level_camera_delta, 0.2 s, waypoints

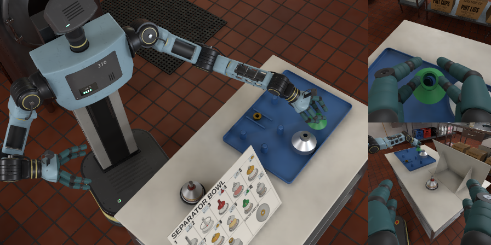R -438 1284 711, 91 37 20, 23 -3 -97, 112, tips 19 -66 131, 19 66 131, -19 66 131, -19 -66 131. L 392 1525 1030, 76 60 -25, -32 0 -95, 21, tips 19 18 131, 19 -19 131, -19 -21 132, -19 21 132. Base. Camera 1627, -8 83 56, 100 9 0

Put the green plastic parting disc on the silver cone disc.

R500500500500500500500 L456459482500519500501t500500500i500500500m500506498r500494498 B500500500
